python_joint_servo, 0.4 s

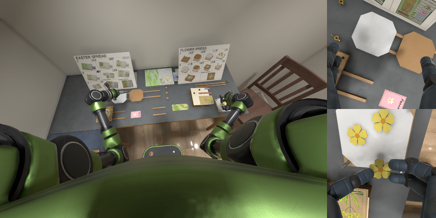R joints 46 5 97 34 -76 121, 447 -518 52, 5 -6 -100, -98 -18 -4, 21, tips 0 -20 129, 12 18 130, -12 18 130. L joints 21 0 111 45 -85 85, 558 309 132, 47 9 -88, 33 -94 8, 126, tips 0 75 145, 12 -74 147, -12 -74 147. Torso joints 668. Base. Camera 93 -6 851, 41 -3 -91, -9 -100 0
right.servo_j([0.807, 0.082, 1.696, 0.586, -1.318, 2.113])
right.gripper.move(0.021)
right.move_thumb(0.000, -0.020, 0.129)
right.move_index(0.012, 0.018, 0.130)
right.move_middle(-0.012, 0.018, 0.130)
left.servo_j([0.368, 0.007, 1.931, 0.788, -1.475, 1.491])
left.gripper.move(0.126)
left.move_thumb(0.000, 0.075, 0.145)
left.move_index(0.012, -0.074, 0.147)
left.move_middle(-0.012, -0.074, 0.147)
torso.move(0.668)
base.move(0.000, 0.000, 0.000)

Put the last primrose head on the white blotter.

right.servo_j([0.809, 0.136, 1.628, 0.505, -1.276, 2.306])
right.gripper.move(0.006)
right.move_thumb(0.000, -0.017, 0.127)
right.move_index(0.012, 0.016, 0.129)
right.move_middle(-0.012, 0.016, 0.129)
